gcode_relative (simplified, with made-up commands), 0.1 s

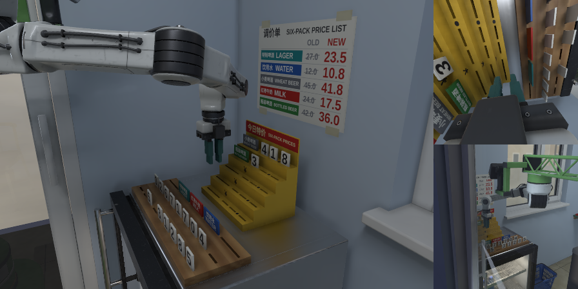R 841 95 155, 0 1 -100, -100 -6 0, 21. Base. Camera 490 -752 492, 37 88 -30, 92 -40 -1

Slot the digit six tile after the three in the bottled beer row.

G91 G1 X-19.6 Y7.2 Z-8.3
